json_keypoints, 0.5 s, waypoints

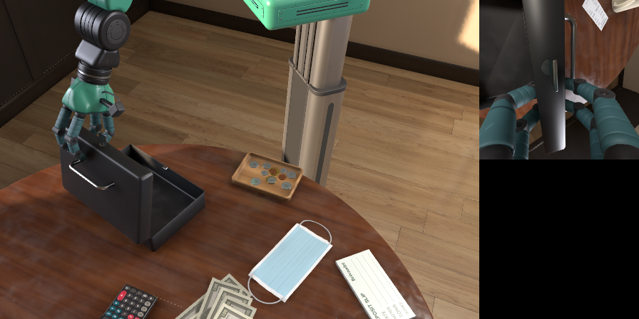R 620 329 194, 39 23 -89, 77 45 45, 10, tips 18 -17 145, 18 8 144, -18 9 144, -18 -12 144. Camera 556 1055 821, -25 -67 -70, -94 35 0
{"arm": {"points": [573.3, 301.8, 301.2, 609.0, 322.7, 187.6, 631.7, 335.9, 201.0], "thumb": [18.4, -17.2, 144.6], "index": [18.4, 8.3, 144.0], "middle": [-18.4, 9.2, 143.6], "ring": [-18.4, -11.7, 144.5]}}

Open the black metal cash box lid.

{"arm": {"points": [601.7, 319.0, 302.7, 632.6, 336.9, 185.9, 667.1, 357.0, 206.8], "thumb": [18.4, -20.1, 147.0], "index": [18.4, 20.8, 146.5], "middle": [-18.4, 20.5, 146.2], "ring": [-18.4, -20.3, 147.2]}}
